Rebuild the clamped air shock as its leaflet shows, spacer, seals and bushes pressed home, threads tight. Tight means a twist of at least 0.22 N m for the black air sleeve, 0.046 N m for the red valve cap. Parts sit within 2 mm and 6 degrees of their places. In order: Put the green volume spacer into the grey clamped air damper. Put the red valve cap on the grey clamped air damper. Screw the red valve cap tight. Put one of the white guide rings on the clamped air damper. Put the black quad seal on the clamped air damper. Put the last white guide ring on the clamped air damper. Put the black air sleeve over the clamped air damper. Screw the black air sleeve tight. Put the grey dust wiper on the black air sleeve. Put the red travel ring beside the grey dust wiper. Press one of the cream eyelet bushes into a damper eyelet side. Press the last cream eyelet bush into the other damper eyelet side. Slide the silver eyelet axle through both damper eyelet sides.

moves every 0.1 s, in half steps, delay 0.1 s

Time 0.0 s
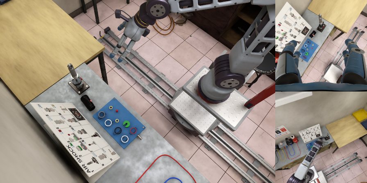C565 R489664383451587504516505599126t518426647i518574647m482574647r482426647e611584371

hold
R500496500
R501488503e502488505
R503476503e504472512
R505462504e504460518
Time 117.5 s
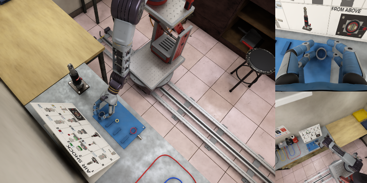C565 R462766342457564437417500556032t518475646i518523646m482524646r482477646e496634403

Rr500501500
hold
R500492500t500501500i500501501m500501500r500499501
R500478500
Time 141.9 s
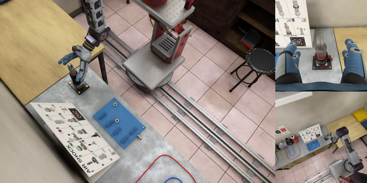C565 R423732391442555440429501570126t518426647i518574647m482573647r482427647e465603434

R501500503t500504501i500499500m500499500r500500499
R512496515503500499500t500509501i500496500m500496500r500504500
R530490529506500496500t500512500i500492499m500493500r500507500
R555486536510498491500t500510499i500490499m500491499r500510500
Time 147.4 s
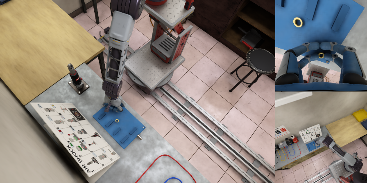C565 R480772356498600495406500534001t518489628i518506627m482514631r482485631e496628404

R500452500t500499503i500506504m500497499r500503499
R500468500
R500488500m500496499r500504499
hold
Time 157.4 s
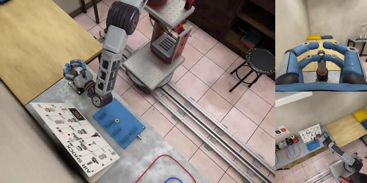C565 R425717391430495571571501570008t518488631i518512630m482511628r482489628e491648404

R506500496m500502504r500497505
R512500489
R513500487
Rm500500499r500499500
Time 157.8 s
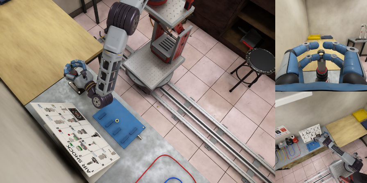C565 R426717390430494571571501570008t518488631i518512630m482512632r482487632e492649403

Rr500501499
Rr500501498
hold
hold
hold
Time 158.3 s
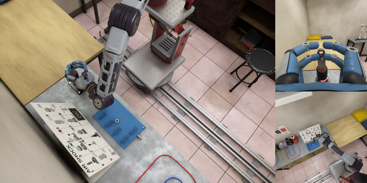C565 R427717389430494571571501570008t518488631i518512630m482512631r482488631e493650403

R497500501
hold
R496500505
R493500508
R488500511
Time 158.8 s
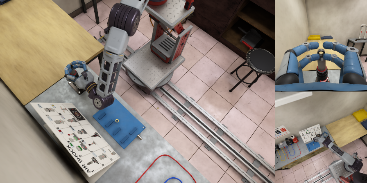C565 R426717390430494571571501570008t518488631i518512630m482512631r482488631e492650403

R487500513
R487500514
R483500519r500500501
R481500519
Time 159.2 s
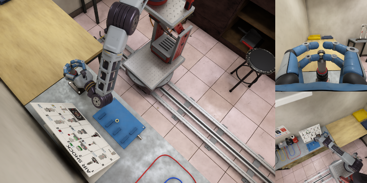C565 R425717391430494571571501571008t518488631i518512630m482512628r482488628e491649403

R483500518r500500503
R490500511m500501504r500500504
R499500502r500500505
R508500494m500501505r500499506
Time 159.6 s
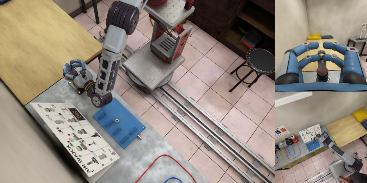C565 R424717391430495571571501570008t518488631i518512630m482512628r482488628e491648404

R514500490m500501504
R514500490
Rm500500499r500499500
Rr500501498
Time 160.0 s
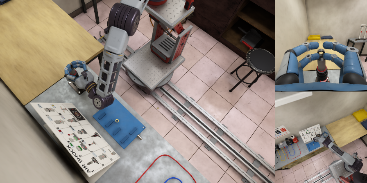C565 R427717389430494571571501570008t518488631i518512630m482513633r482487633e493650403

R501500498
Rm500500499r500501498
R503498497t500497500i500503500m500503499r500497499
R509494492500498500500t500494500i500507500m500506499r500493499
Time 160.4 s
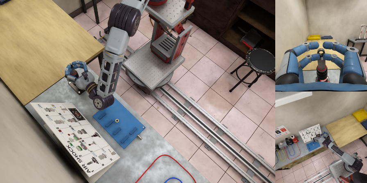C565 R427717389430494571571501570009t518487631i518512630m482513631r482488631e493650403

R516494484500496500500t500492500i500509501m500508500r500491500
R523496476500494500500i500507500
R528502474500492500500
R529512476500492500500i500501500
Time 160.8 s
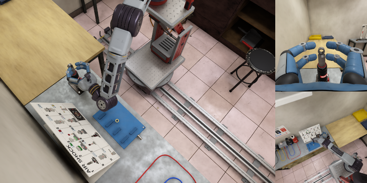C565 R431716385428494569569501572024t518480631i518520631m482520631r482480631e496650402

R529520476501490498500
R527524477506486494500
R529524478513476487500
R531524479522464478500
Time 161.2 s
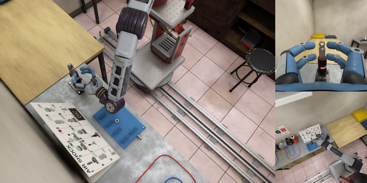C565 R436720380422494562562497578026t518479631i518521631m482521631r482479631e501651400

R532522481529454470500
R530522481533450467500
R530522481531450464500
R530520481532452462500
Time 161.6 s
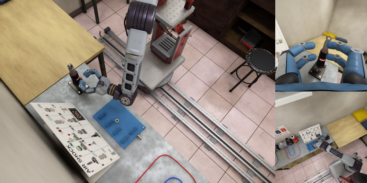C565 R442725375406502533531469590026t518479631i518521631m482521631r482479631e509642398

R530518481529454464500
R528520480527456463500
R526520479525458464500
R526518479523460463500
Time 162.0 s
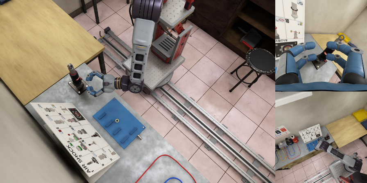C565 R448730370403524504490447584026t518479631i518521631m482521631r482479631e514628399

R524520481522460465500
R524520481522462465500
R524520479522462467500
R526518479519462469500
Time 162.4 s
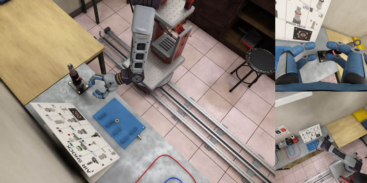C565 R454735365414548483455441567026t518479631i518521631m482521631r482479631e513616403

R524520479519462469500
R524520479519462470500
R522520478518462472500
R524520479518462472500
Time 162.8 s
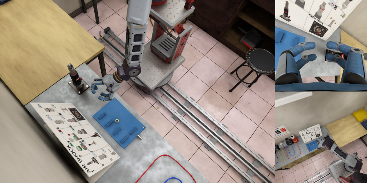C565 R459740361432567470428446543026t518479631i518521631m482521631r482479631e509608407

R523520476517462474500
R522520478517462476500
R522522478516460478500
R522522478518458479500
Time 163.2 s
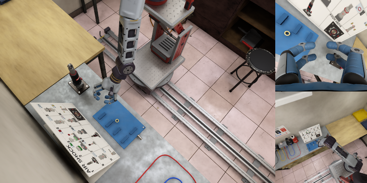C565 R465745356454581464411456514026t518479631i518521631m482521631r482479631e504605409

R523522476517456481500
R523522476517456482500
R524522474516456484500
R524522474516454484500
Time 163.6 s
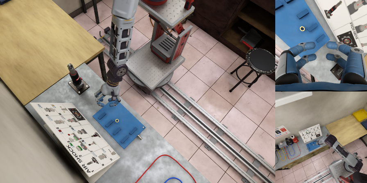C565 R471750351477590464407469480026t518479631i518521631m482521631r482479631e499606411

R524522472517452487500
R524522472518452489500
R525522470517452493500
R524522472518450496500
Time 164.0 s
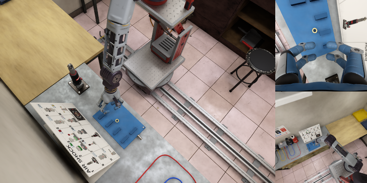C565 R477755346496596472418481447026t518479631i518521631m482521631r482479631e496612409

R526522473518448496500
R525522475520448498500
R525522475519450500500
R526524473520450503500
